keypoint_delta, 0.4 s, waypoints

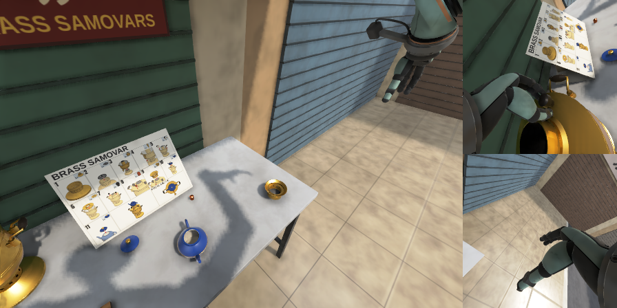R 389 159 430, 0 100 1, 81 -1 59, 81, tips 13 -10 103, 18 89 104, 3 90 105. L -628 445 238, -1 100 -2, -9 -2 -100, 29, tips 12 -19 105, 20 -60 105, 5 -60 105. Base. Camera 690, 1 63 78, 100 -1 0

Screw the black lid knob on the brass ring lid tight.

R501502503500499499500499499t500500500 L502501501535500519470499489t500500500i500500500m500500500 B500500500
